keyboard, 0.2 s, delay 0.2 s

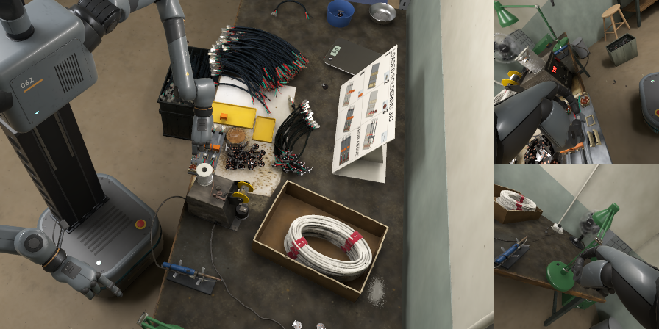R -337 1363 469, 24 96 -13, 84 -27 -47, 0, tips 35 77 94, 30 110 121, 6 40 64, -13 37 60. L -102 1516 1039, 1 100 3, 0 -3 100, 3, tips 17 -32 108, 25 -58 109, 6 -45 64, -14 -42 56. Base. Camera 2322, 4 84 54, 100 -4 0

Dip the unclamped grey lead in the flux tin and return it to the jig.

L> x3
